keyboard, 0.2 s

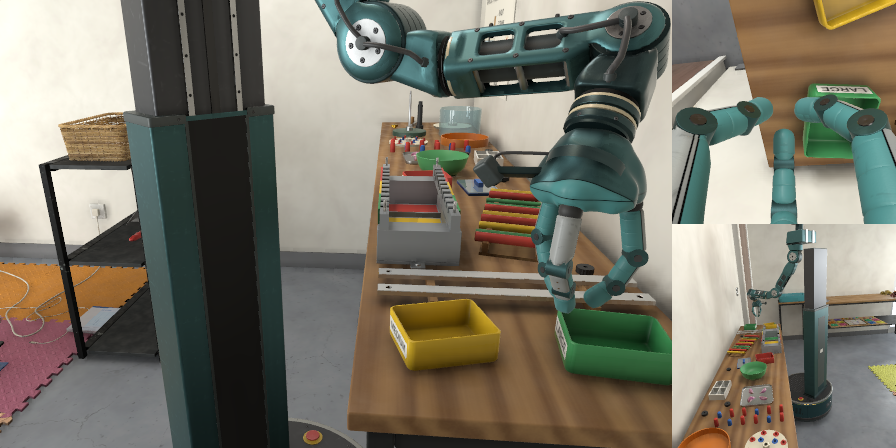R 236 234 459, 1 100 -2, 67 1 74, 22, tips 0 -19 153, 16 10 152, -16 10 152. Base. Camera 355, 0 33 94, 100 1 0

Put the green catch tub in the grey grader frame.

> d10 f4 w15 q12
